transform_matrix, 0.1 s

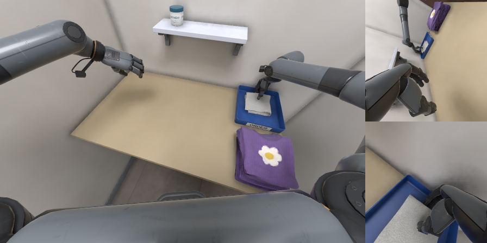R 625 -475 43, -30 12 -95, 88 -34 -32, 40, tips 17 19 123, 26 75 124, 6 75 125, -15 75 121. L 632 184 206, 52 -10 -85, 13 99 -3, 52, tips 17 -12 124, 27 -81 124, 6 -81 124, -16 -81 121. Base. Head -4 55. Camera 122 -5 538, 57 -4 -82, -7 -100 0
right matrix: 0.364 0.882 -0.300 0.625 0.931 -0.343 0.123 -0.475 0.005 -0.324 -0.946 0.043; gripper: 0.040; thumb: 0.017 0.019 0.123; index: 0.026 0.075 0.124; middle: 0.006 0.075 0.125; ring: -0.015 0.075 0.121
left matrix: -0.842 0.130 0.524 0.632 0.093 0.991 -0.097 0.184 -0.531 -0.032 -0.846 0.206; gripper: 0.052; thumb: 0.017 -0.012 0.124; index: 0.027 -0.081 0.124; middle: 0.006 -0.081 0.124; ring: -0.016 -0.081 0.121
base: 0.000 0.000 0.000
head: -0.070 0.958

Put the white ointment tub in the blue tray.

right matrix: 0.364 0.890 -0.276 0.625 0.932 -0.346 0.113 -0.475 0.005 -0.298 -0.955 0.048; middle: 0.006 0.076 0.124
left matrix: -0.842 0.130 0.524 0.632 0.093 0.991 -0.097 0.185 -0.531 -0.033 -0.847 0.206; gripper: 0.053; index: 0.027 -0.082 0.124
